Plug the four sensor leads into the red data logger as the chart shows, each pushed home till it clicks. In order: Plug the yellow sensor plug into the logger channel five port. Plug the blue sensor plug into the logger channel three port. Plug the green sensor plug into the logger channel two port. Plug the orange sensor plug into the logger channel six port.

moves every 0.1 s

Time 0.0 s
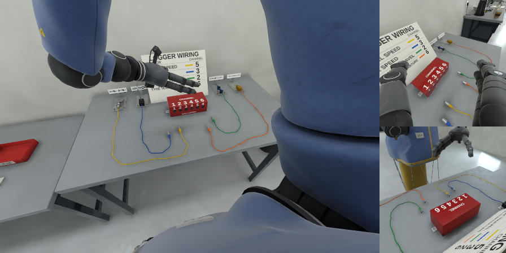C548 R489573386557548566572509431152t500408677i515590678m485590678e497440318

R499499498
hold
R500498499
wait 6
R499500498t500501500i500499500m500499500
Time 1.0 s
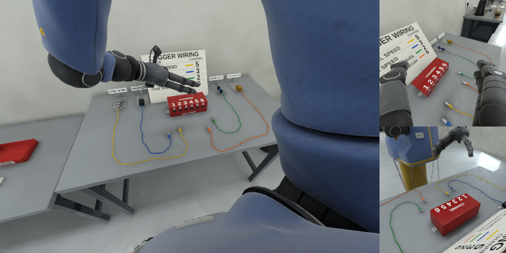C548 R489573386557548566572509431152t500408677i515590678m485590678e497439318

R498505498500502504500t500509500i500491500m500491500e498500498
R497511497500504509500t500512500i500488500m500488500e502500502
R497516496501506512500t500511499i500489499m500489499e511502514
R497520496500508515500t500508499i500490499m500490499e517505523
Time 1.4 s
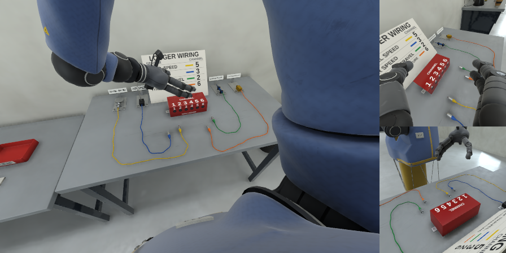C548 R489578385555554564566518427136t500420677i515578678m485578678e499440320

R496521496500509515500t500507500i500489500m500489500
R496520496500509515500t500506500i500488500m500488500
R496519495500509515500t500506500i500488500m500488500
R497519494499510515500t500507500i500488500m500488500
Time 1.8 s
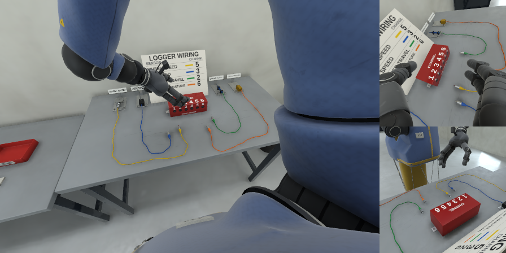C548 R487587384551564557552530420117t500427677i515566678m485566678e507442330

R497518494499511514500t500508500i500488500m500488500
R497517495500511514500t500508500i500488500m500488500
R497516495500511514500t500509500i500488498m500488498e522508521
R497515495499512513500t500509500i500488493m500488493e522508520
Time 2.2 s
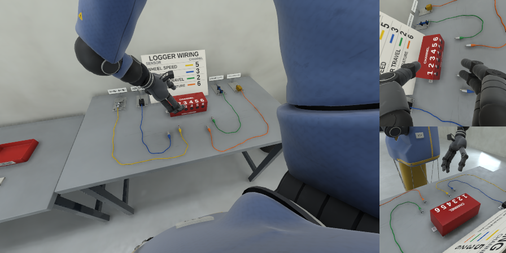C548 R486596382545575549530539413093t500436677i515552678m485552678e516445339

R497515495499512513500t500510500i500488487m500488487
R497515495499512512500t500510500i500487485m500487485
R498514495499513512500t500510498i500489489m500489489
R498513495499514512500t500512490i500490494m500490494e530517528
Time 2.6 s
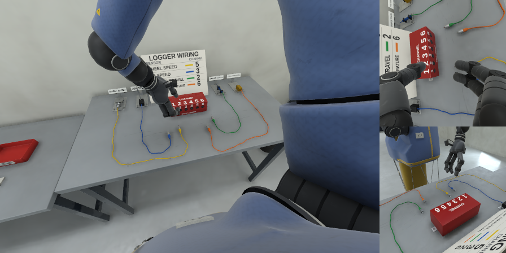C548 R484604379537584539502541409061t500450676i515533662m485533662e525449348

R498513495498514511500t500512485i500491498m500491498e530519528
R499513496498514511500t500511485i500494500m500494500e527518525
R499512496499514510500t500510491i500495500m500495500e530522528
R499511496499514510500t500508496e534529532
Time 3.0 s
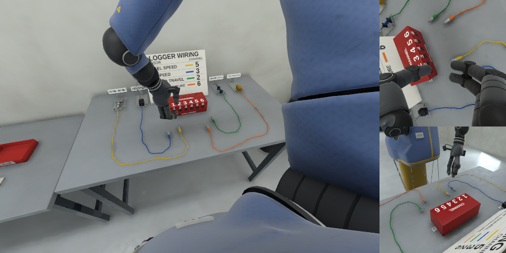C548 R483610378530591529475537411037t500465660i515525660m485525660e537457359

R500512496498515510500t500507499e532526526
R501511497498515509500t500505500e526519518
R500511497499515509500t500506500
R499511497499515509500t500503499i500499499m500499499
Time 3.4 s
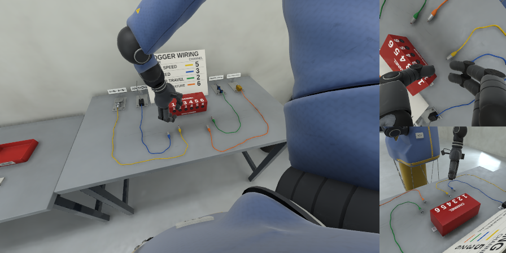C548 R483615377524595522453531417028t500472659i515523660m485523660e549466368

R500510497498515508500t500503500i500500501m500500501e529526520
R502510498497515507500t500501500i500499500m500499500e534534524
R503511499497516507500i500501500m500501500e532531519
R503512499498516507500e528524513
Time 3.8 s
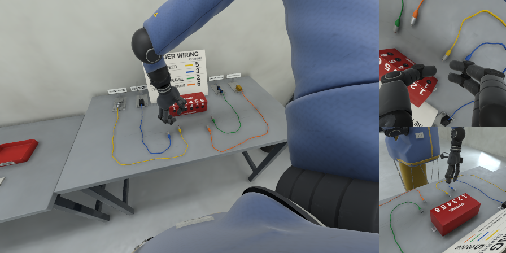C548 R484621376515598512429520433025t500475658i515523660m485523660e561478376

R502511498498516507500e524519509
R502511498498516507500
R503512499498516506500
R504513500497516506500
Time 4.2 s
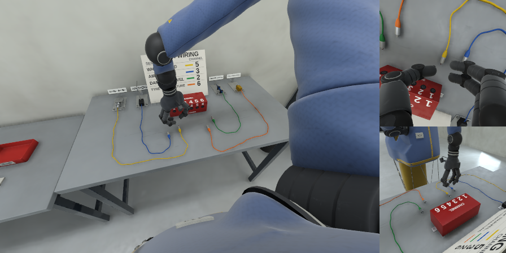C548 R485627376508599506413510452026t500476658i515523660m485523660e571486380

R504515501497516506500i500499500m500499500
R505517501497516505500
R504517500498513504500e518520506
R502516499499509503500e512516505
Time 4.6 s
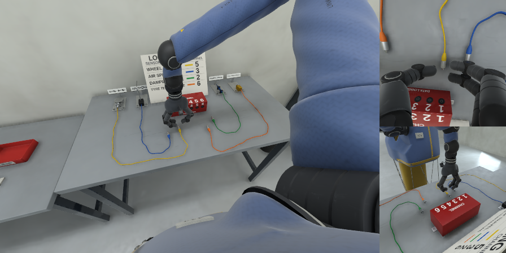C548 R486634376501600501404502474025t500476658i515523660m485523660e580495382

R501509499
hold
R499498498500500500500
hold
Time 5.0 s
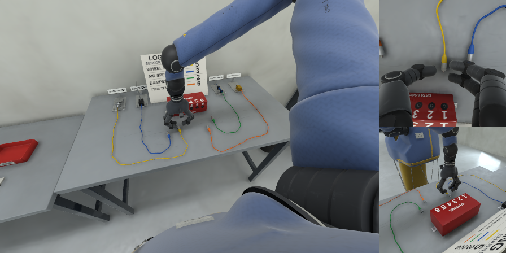C548 R487637376500600500403500477025t500476658i515523660m485523660e581497383

R500500498
R499504495
R498508491500499500500
R498512491e501519508
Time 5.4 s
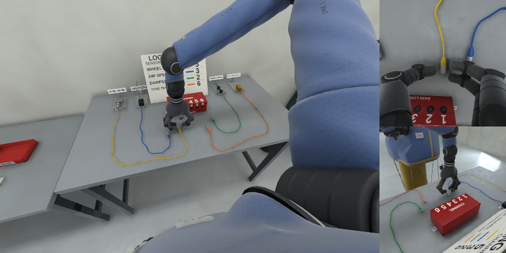C548 R486639375500600500403500477025t500476658i515523660m485523660e580498384

R498515494500499500500e505529511
R499514496e504525509
R500511498e501514505
R500507498
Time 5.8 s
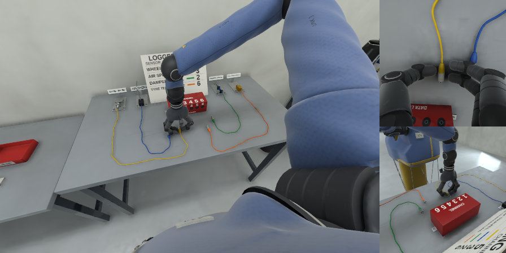C548 R486646373500600500403500476025t500476658i515523660m485523660e580507387

R499504498
hold
Ri500501501m500501501
R500501499
hold
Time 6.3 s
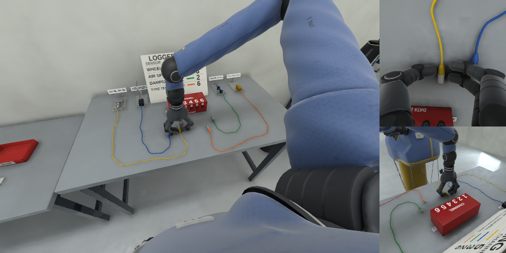C548 R486646373500600500403500476024t500476658i515522659m485522659e580508388

Rt500504501i500497501m500497501
Rt500505501i500496501m500496501
hold
Rt500504500i500495500m500495500
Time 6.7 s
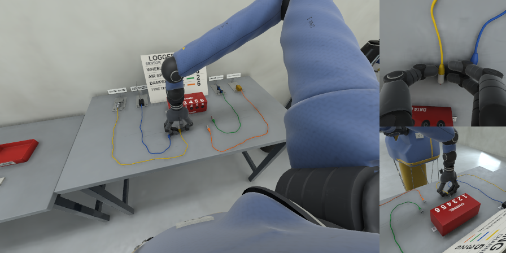C548 R486646373500600500403500476017t500480659i515519660m485519660e580508388

Rt500503500i500495500m500495500
Rt500503500i500495500m500495500
Rt500503500i500496500m500496500
Rt500500501i500496500m500499500
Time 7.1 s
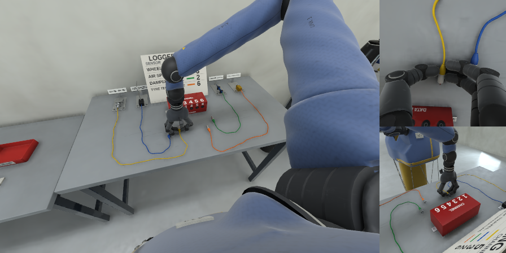C548 R486646373500600500403500476011t500482658i515515660m485515660e580508388

Rt500498500i500496500m500501500
Rt500501499i500499500m500499500
Rt500504498i500498499m500496499
Rt500508497i500496498m500494498
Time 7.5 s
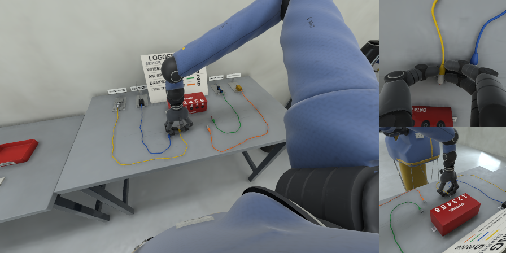C548 R486646373500600500403500476009t500482658i515513659m485514659e580508388

hold
R500497499t500508497i500495498m500494498
R501493499i500494498m500493498
R502487500
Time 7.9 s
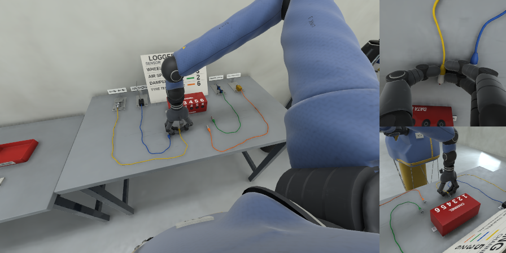C548 R486645373500600500403500476007t500484658i515513659m485514660e580507387

R504483502500500501500t500508496i500493497
R508481506499499506500
R513480509498498511500e559504484
R519485513497498513500e568506479
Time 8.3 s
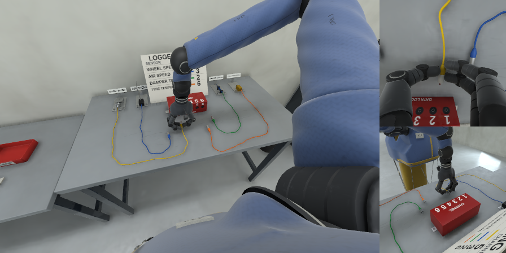C548 R489639375494600499403494475006t500484658i515512660m485513660e596506383

R523492515497498514500e572516476
R524496516497498514500e573526474
R525498517497499514500e570533472
R526499518497499515500e568535468
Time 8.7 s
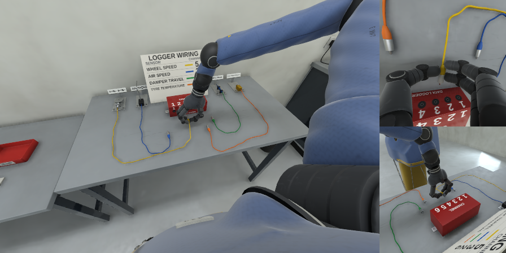C548 R500635384471595493409470473006t500484658i515512660m485513660e626515372

R527499518497498516500e563536465
R528499519497498516500
R525500520497498513500e544539471
R520501520498499509500e529535480
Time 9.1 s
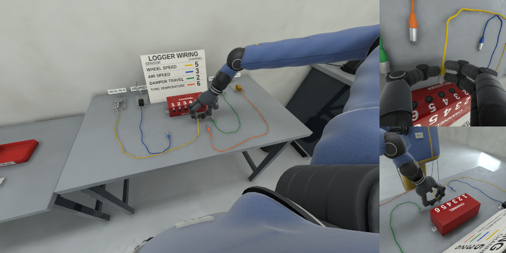C548 R511635393450586488419449472006t500484658i515512660m485513660e649531358

R510503518e511520493
R501502513500500501500
R498501506
R499499501
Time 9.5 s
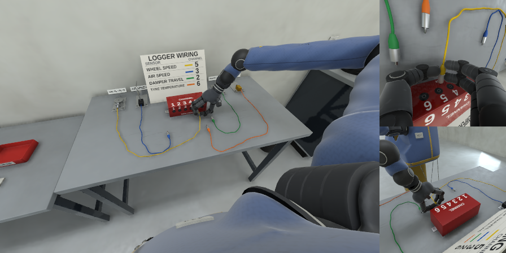C548 R513637399447584486421446472006t500484658i515512660m485513660e651536356

hold
hold
hold
hold
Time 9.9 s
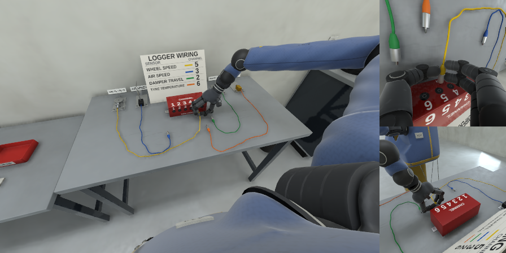C548 R513637399447584487421446472006t500484658i515512660m485513660e651536357

R498498498
R498497498
hold
hold
hold
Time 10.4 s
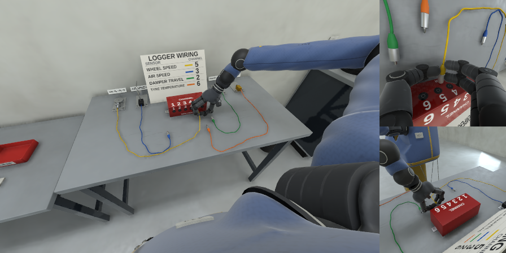C548 R513636399447584487421446472006t500484658i515512660m485513660e651535357

R500498501500499500500t500510495i500492496m500491496
R501497503501497500500t500513493i500489495m500489494
R502496505501497500500m500488494
R502496505500497500500i500489494
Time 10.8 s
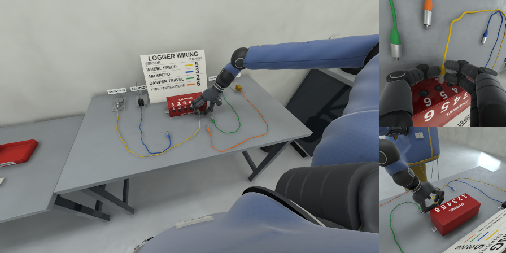C548 R514636401448584486422446470005t500485658i515512660m485513660e650535357

R500497504t500513492
R499498503i500489494m500488494
R498499503
R498498504
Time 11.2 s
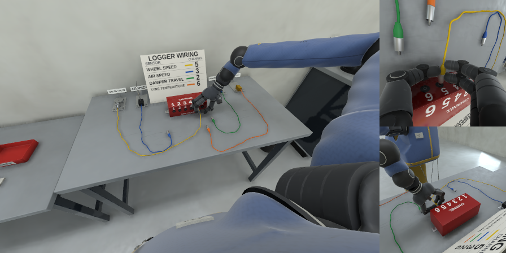C548 R514636403448584485422446468005t500485658i515512660m485513660e649534358

R498498504
R498498504
R498498505
R498498507
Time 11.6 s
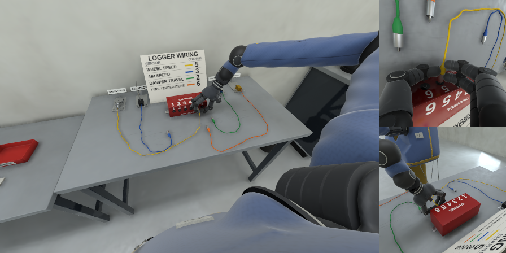C548 R513636404448584484422446468005t500485658i515512660m485512660e648534359

R498498507
R498498507
hold
hold
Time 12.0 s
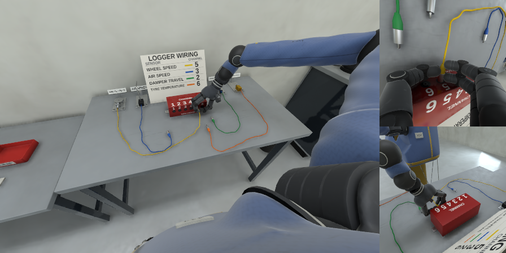C548 R513636406448584484422446468005t500485658i515512660m485512660e647534360

hold
R500497500
R500497498
R500498498
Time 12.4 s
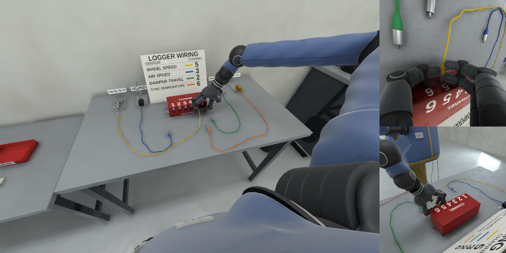C548 R513636405448584485422446468005t500485658i515511660m485512660e648534360

R500498498
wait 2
Rt500512493i500491495m500490495
Rt500504497i500499498m500498498
Rt500494501i500508500m500507500
Rt500491502i500511501m500511500
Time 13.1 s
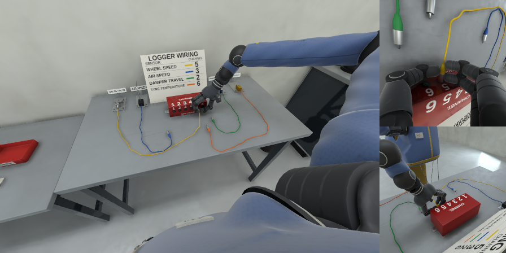C548 R513635405448584485422446468008t500483658i515513659m485514660e648534359

Rt500490502i500512501m500511500
Rt500495499i500506500m500506500
Ri500502500
hold
R501495499
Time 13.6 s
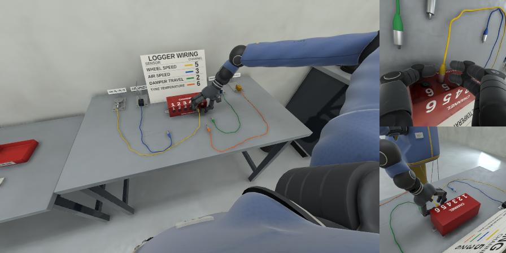C548 R513635405448584485422446468026t500475658i515523660m485523660e648534359

R505490500e503496496
R502485496501500498500
R492482488502499495500
R480485480503499491500
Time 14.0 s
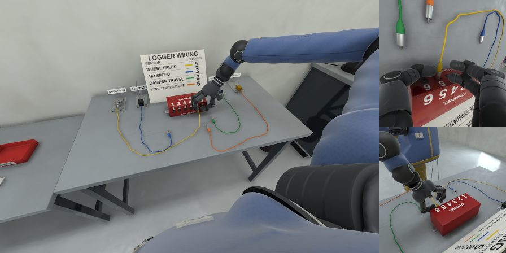C548 R513630403451586486420449467026t500475658i515523660m485523660e647531359

R469491474504499489500e466478523
R463496470504499488500e456474528
R462497469503499488500e450473529
R463497468503499488500
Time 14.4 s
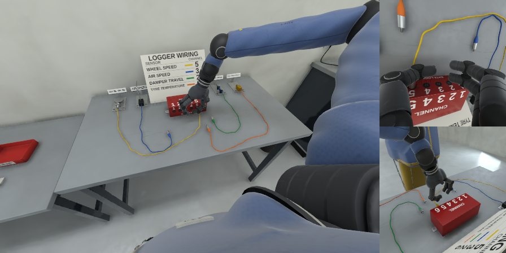C548 R499628391467594490413465464026t500475658i515523660m485523660e629519370

R463500468504498488500
R464504470504498488500
R465506471503499488500
R467507472503499489500
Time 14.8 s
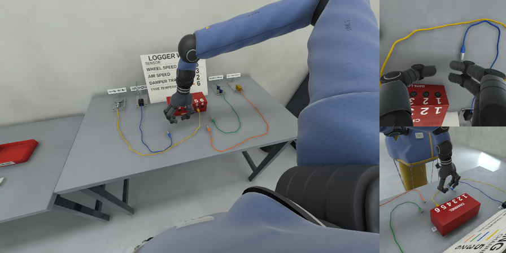C548 R484630378485599495409484461026t500475658i515523660m485523660e600510383

R468508473504499490500
R472508476503499491500
R478506481502499493500
R486502487502499496500
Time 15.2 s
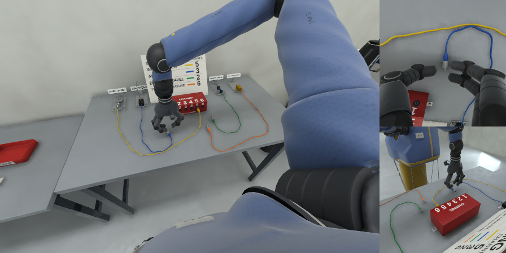C548 R473634368498600499409498459026t500475658i515523660m485523660e572506388

R494500493501500498500
hold
hold
hold
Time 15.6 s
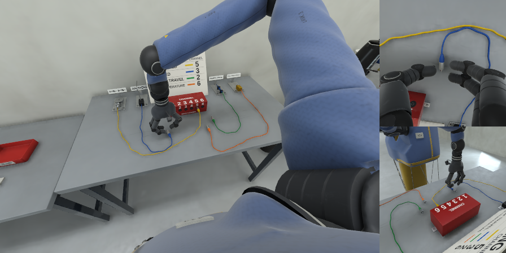C548 R471635367500600500409500459026t500475658i515523660m485523660e568505389

R500506497500499500500
R502513494500498500500
R503517494
R502517496e499511504
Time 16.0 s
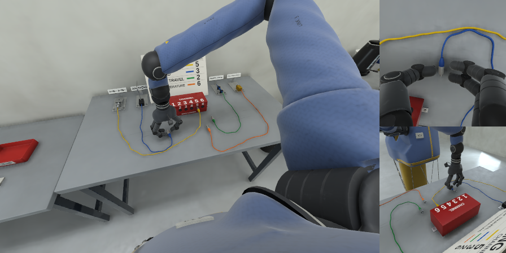C548 R472640365500600500409500458026t500475658i515523660m485523660e567509390

R501516497
R500513498
R500508498
R500504499
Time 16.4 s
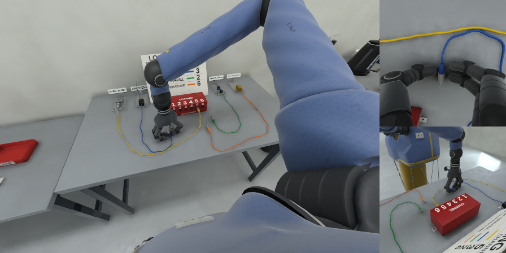C548 R473646365500600500409500458026t500475658i515523660m485523660e566512391

R500502499
Rm500500501
Rt500501501
hold
Rt500505501i500497501m500497501
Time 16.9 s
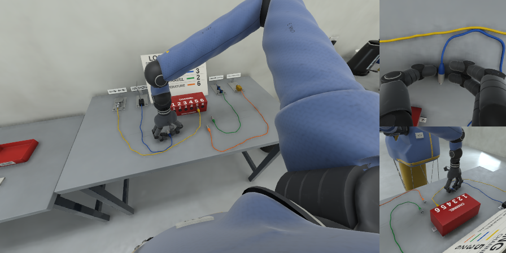C548 R473646365500600500409500458025t500476658i515523660m485523660e566513392

Ri500496501m500496501
Ri500495500m500495500
R500502499t500503500i500495500m500495500
Rt500503500i500495500m500495500
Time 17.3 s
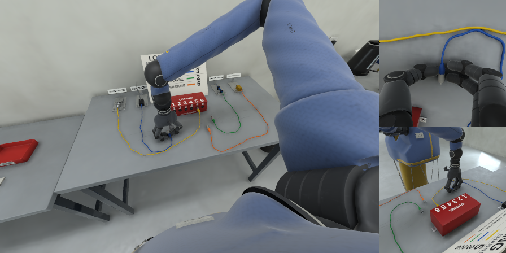C548 R473646365500600500409500458015t500480658i515518659m485518660e566513392

Rm500496500
Rt500503501i500496501m500496501
Rt500498501i500496501m500496501
Rt500498500i500496500m500501500
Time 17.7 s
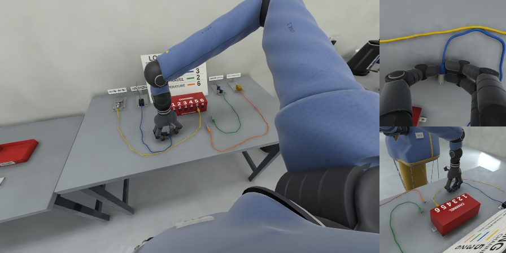C548 R472646365500600500409500457010t500481659i515513660m485514660e566513392

Ri500495500
Ri500495500m500502500
Ri500499501
Rt500503499i500500499m500498500
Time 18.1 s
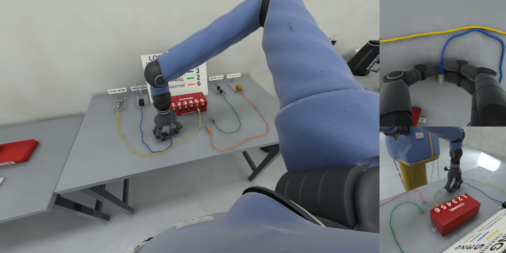C548 R472646365500600500409500458010t500480658i515511659m485515659e566513392

Rt500507498i500498499m500496499
Rt500509497i500496498m500494498
R500497499i500495498m500494498
R500493499t500507497i500494498m500493498
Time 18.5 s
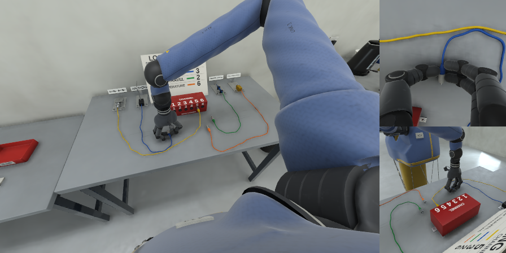C548 R473646365500600500409500458007t500483658i515511659m485514659e566513391

R502488501i500493497m500493497
R504483504t500507497m500493497
R510478509499501502500t500508496e526490493
R517478516499503503500
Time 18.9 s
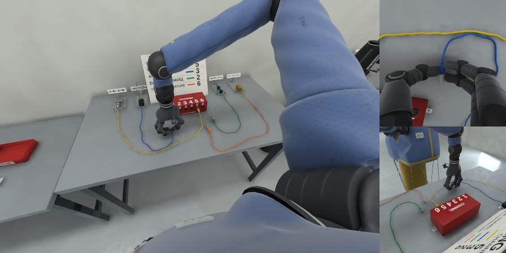C548 R476638369498600500409498459007t500483658i515511659m485514659e573509389

R526484525499504505500
R533492531498505505500e562509488
R537497534498505505500e562513486
R534498533499504505500e557515485
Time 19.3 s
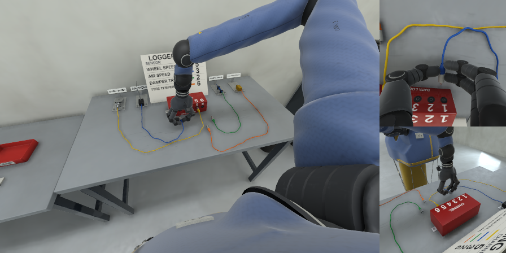C548 R490635383490599497407489465007t500483658i515511659m485514659e598511384

R528499530499503504500e544513487
R521500526499503502500e529510491
R510502520e513507497
R501503514e501505501
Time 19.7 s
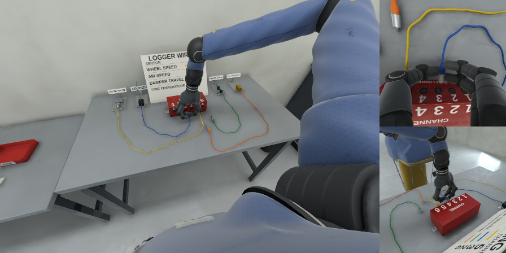C548 R497636393486599496406486469007t500483658i515511659m485514659e610515380

R498501507e499504502
R499499501501500500500e501502500
hold
hold
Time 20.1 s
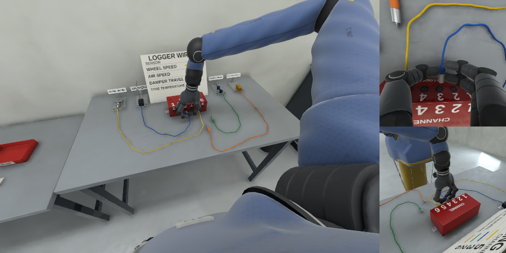C548 R497637395486599496406486468007t500483658i515511659m485514659e610515380

R499498501500501500500t500510495i500492496m500492496
R499497503499503499500t500513493i500489495m500489495
R499497503498504499500
R499497502498503499500
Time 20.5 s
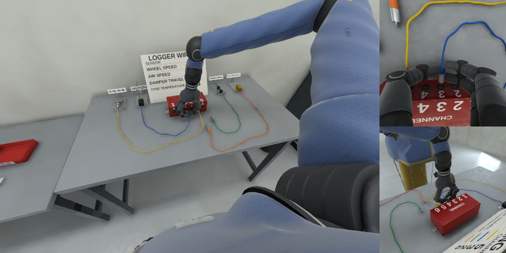C548 R497636396487599495405486472006t500484658i515511660m485514660e609515380

R499497502499502500500t500513493i500489494
R498498503m500488494
R498499504
R498498504
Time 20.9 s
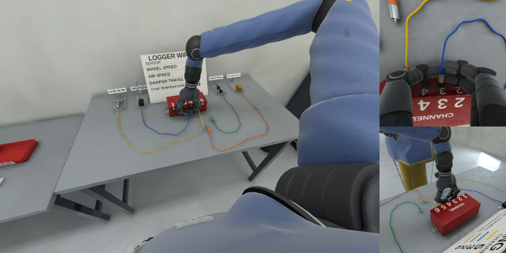C548 R497636399487599494404486474006t500484658i515511660m485513660e609515381

R498498504
R498498504
R498498505
R498498506
